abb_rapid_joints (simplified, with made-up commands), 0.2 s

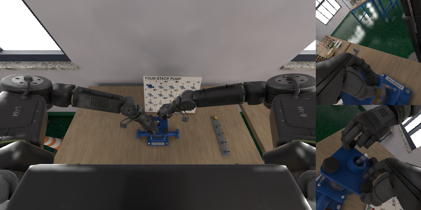R joints 82 39 -117 112 75 -27 -7, 396 -43 1026, 0 -2 -100, 12 99 -2, 28, tips 8 19 104, 20 60 105, 5 60 105, -8 35 47, -19 34 43. L joints 81 39 -118 118 93 -35 -44, 317 45 1026, 1 2 -100, 39 92 2, 28, tips 14 -20 105, 20 -61 105, 6 -61 106, -8 -36 47, -18 -35 43. Torso joints 933. Base. Head 0 57. Camera 124 1 1589, 54 0 -84, 0 -100 0
T_ROB_R: MoveAbsJ [82.2,39.2,-117.3,112.4,74.8,-27.2,-6.8], v10, fine, tool0;
T_ROB_R: g_MoveTo 27.8;
T_ROB_R: Set_thumb [8.1,19.5,103.9];
T_ROB_R: Set_index [20.3,59.7,105.2];
T_ROB_R: Set_middle [4.9,60.1,105.1];
T_ROB_R: Set_ring [-8.2,34.5,46.9];
T_ROB_R: Set_little [-18.5,34.1,42.8];
T_ROB_L: MoveAbsJ [81.5,38.6,-118.3,118.3,93.0,-34.5,-44.2], v10, fine, tool0;
T_ROB_L: g_MoveTo 28.3;
T_ROB_L: Set_thumb [14.0,-20.0,104.6];
T_ROB_L: Set_index [20.1,-60.7,105.4];
T_ROB_L: Set_middle [5.7,-61.1,105.7];
T_ROB_L: Set_ring [-8.2,-35.6,47.1];
T_ROB_L: Set_little [-18.5,-35.4,42.7];
Set_torso [932.5];
Set_base [0.0,0.0,0.0];
Set_head [0.0,57.2];

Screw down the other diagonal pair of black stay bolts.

T_ROB_R: MoveAbsJ [78.3,35.7,-109.6,101.1,109.2,-42.4,-61.6], v300, fine, tool0;
T_ROB_R: g_MoveTo 33.7;
T_ROB_R: Set_thumb [11.7,15.9,103.9];
T_ROB_R: Set_index [20.3,61.5,105.3];
T_ROB_R: Set_middle [4.9,63.1,105.1];
T_ROB_R: Set_ring [-8.2,33.5,51.6];
T_ROB_R: Set_little [-17.5,33.1,46.8];
T_ROB_L: MoveAbsJ [68.4,46.5,-108.0,127.6,52.7,-37.5,5.7], v300, fine, tool0;
T_ROB_L: g_MoveTo 33.4;
T_ROB_L: Set_thumb [14.2,-17.2,104.6];
T_ROB_L: Set_index [19.9,-63.5,105.4];
T_ROB_L: Set_middle [5.8,-63.7,105.7];
T_ROB_L: Set_ring [-8.3,-35.2,47.4];
T_ROB_L: Set_little [-18.2,-35.2,42.9];
Set_base [-0.1,0.1,0.0];
